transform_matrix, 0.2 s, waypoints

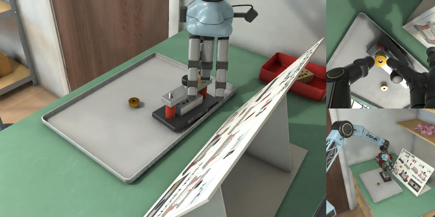R 849 22 105, -1 -1 -100, 26 -97 1, 24, tips 0 -25 175, 30 100 175, 0 23 178, -30 105 172. Camera 968 -665 538, -24 74 -63, 95 31 0
matrix: 0.966 0.259 -0.007 0.849 0.259 -0.966 -0.008 0.022 -0.009 0.005 -1.000 0.105; gripper: 0.024; thumb: 0.000 -0.025 0.175; index: 0.030 0.100 0.175; middle: 0.000 0.023 0.178; ring: -0.030 0.105 0.172

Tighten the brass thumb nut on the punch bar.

matrix: 0.811 0.586 -0.008 0.849 0.586 -0.811 -0.002 0.022 -0.008 -0.003 -1.000 0.109; gripper: 0.025; thumb: 0.000 -0.026 0.175; index: 0.030 0.101 0.174; ring: -0.030 0.106 0.172
